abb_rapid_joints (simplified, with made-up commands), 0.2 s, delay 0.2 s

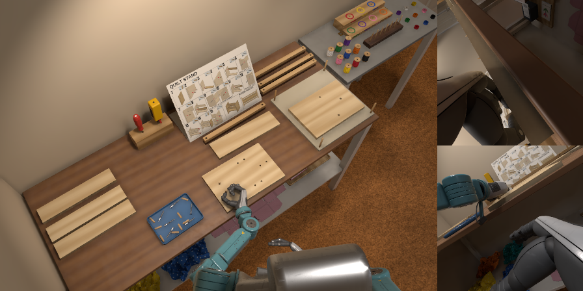R joints 36 9 -113 37 -143 -50 -86, 306 51 768, -40 88 -26, 91 41 0, 96, tips 15 -12 123, 21 104 125, 4 107 125. L joints 16 12 -36 69 -69 -55 18, 528 298 852, 40 89 -21, -90 42 6, 7, tips 18 -31 106, 18 -62 108, 7 -43 71. Torso joints 410. Base. Camera -153 168 2397, 50 11 -86, 18 -98 -2
T_ROB_R: MoveAbsJ [36.4,9.0,-112.8,37.3,-143.0,-49.6,-86.3], v10, fine, tool0;
T_ROB_R: g_MoveTo 96.0;
T_ROB_R: Set_thumb [15.1,-12.4,122.9];
T_ROB_R: Set_index [21.2,103.9,124.8];
T_ROB_R: Set_middle [4.5,106.7,125.1];
T_ROB_L: MoveAbsJ [15.8,12.5,-36.4,69.0,-69.1,-55.2,17.6], v10, fine, tool0;
T_ROB_L: g_MoveTo 6.9;
T_ROB_L: Set_thumb [17.8,-30.8,106.5];
T_ROB_L: Set_index [17.9,-62.0,108.1];
T_ROB_L: Set_middle [6.6,-43.3,71.1];
Set_torso [409.9];
Set_base [0.0,0.0,0.0];

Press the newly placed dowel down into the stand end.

T_ROB_R: g_MoveTo 95.6;
T_ROB_R: Set_thumb [15.3,-11.8,123.0];
T_ROB_R: Set_index [21.2,105.7,124.2];
T_ROB_R: Set_middle [4.5,106.6,125.0];
T_ROB_L: MoveAbsJ [15.5,12.4,-36.4,69.9,-68.9,-55.6,16.9], v20, fine, tool0;
T_ROB_L: g_MoveTo 6.1;
T_ROB_L: Set_thumb [17.8,-31.7,106.2];
T_ROB_L: Set_index [17.9,-62.0,108.0];
T_ROB_L: Set_middle [6.6,-43.3,73.4];
Set_base [0.1,-0.1,0.0];
